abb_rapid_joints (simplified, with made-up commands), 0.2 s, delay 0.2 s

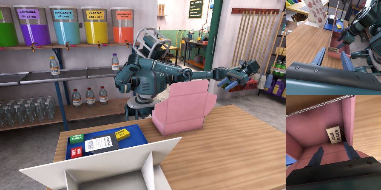R joints 129 -5 -111 82 113 -71 80, 461 95 960, 34 1 -94, 1 100 1, 67. L joints 102 58 -75 67 145 -93 -63, 505 272 1096, 3 -87 -49, -100 -3 -1, 50. Torso joints 254. Base. Camera 1210 -424 1429, -87 27 -40, 30 95 0
T_ROB_R: MoveAbsJ [128.8,-4.6,-111.3,82.4,113.0,-70.7,80.1], v10, fine, tool0;
T_ROB_R: g_MoveTo 66.8;
T_ROB_L: MoveAbsJ [101.5,57.5,-74.7,67.5,144.7,-92.7,-62.6], v10, fine, tool0;
T_ROB_L: g_MoveTo 49.9;
Set_torso [253.9];
Set_base [0.0,0.0,0.0];

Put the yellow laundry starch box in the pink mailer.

T_ROB_R: MoveAbsJ [133.9,6.4,-115.7,94.1,113.9,-72.3,93.0], v300, fine, tool0;
T_ROB_R: g_MoveTo 69.4;
T_ROB_L: MoveAbsJ [101.4,57.6,-74.8,67.6,144.7,-92.6,-62.7], v10, fine, tool0;
Set_torso [255.3];
Set_base [0.2,0.0,0.0];
